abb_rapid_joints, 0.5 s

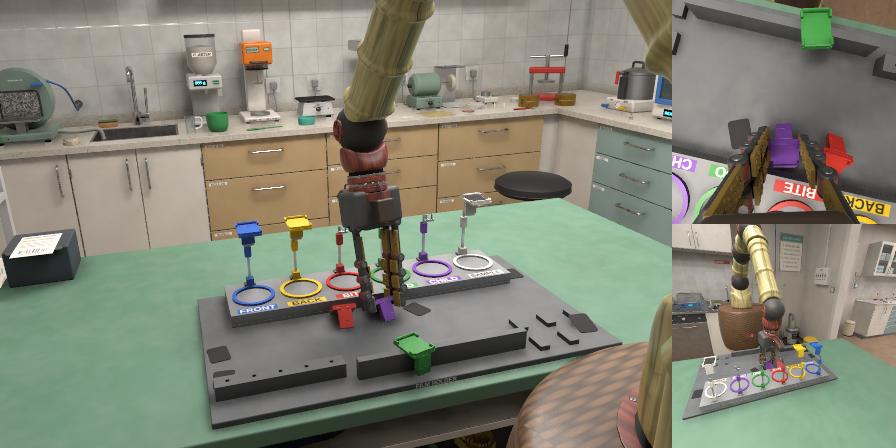R joints 5 41 23 79 -1 51 172, 622 -55 47, -23 0 -97, -6 100 2, 36. Torso joints 357. Base. Camera -114 394 483, 84 -42 -34, -46 -89 -3
MoveAbsJ [5.0,40.6,22.7,78.6,-1.1,51.1,172.0], vmax, fine, tool0;
g_MoveTo 36.4;
Set_torso [357.0];
Set_base [0.0,0.0,0.0];

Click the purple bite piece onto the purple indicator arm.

MoveAbsJ [5.3,33.7,21.7,82.0,-2.9,52.7,161.4], vmax, fine, tool0;
g_MoveTo 27.1;
Set_base [0.2,0.0,0.0];
